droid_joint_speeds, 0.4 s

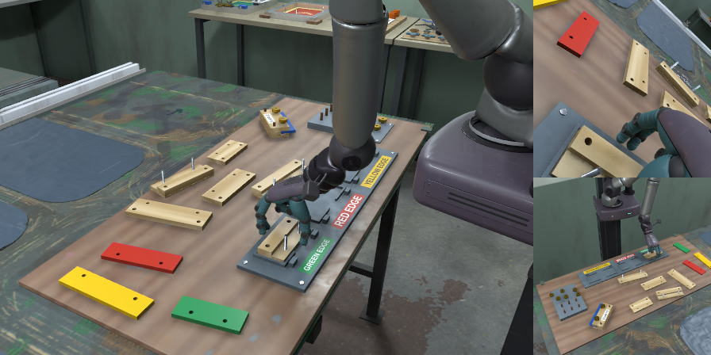R joints -55 55 -16 132 15 -38 23, 365 188 36, 1 -1 -100, 98 19 1, 69, tips 15 5 124, 24 89 125, 7 89 125, -10 41 65, -21 39 59. Torso joints 778. Base. Camera -96 808 602, 55 -67 -50, -77 -64 1

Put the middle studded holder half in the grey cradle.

[-0.01, -0.72, -0.26, 0.06, -0.10, 0.61, -0.28, 0.28, 0.000, 0.000, 0.000, 0.000, 0.000, 0.000, 0.000, 0.000, 0.000, 0.000, -0.002, 0.001, 0.000, 0.000, 0.000, 0.000, 0.000, 0.000, 0.000]
